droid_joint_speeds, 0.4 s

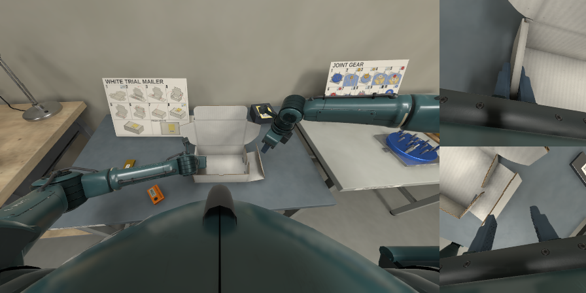R joints 92 45 -110 104 75 -64 13, 490 -196 157, 22 2 -97, 75 -64 16, 55. L joints 46 32 -83 99 12 -69 80, 497 110 35, 62 1 -79, 1 -100 0, 9. Torso joints 480. Base. Head 0 50. Camera 105 0 604, 64 0 -76, 0 -100 0

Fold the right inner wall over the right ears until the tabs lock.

[0.01, 0.28, -0.10, 0.19, -0.38, 0.21, 0.71, 0.50, 0.01, 0.01, 0.01, 0.02, 0.01, -0.02, -0.01, 0.93, -0.008, 0.000, 0.000, 0.000, 0.00, 0.00]
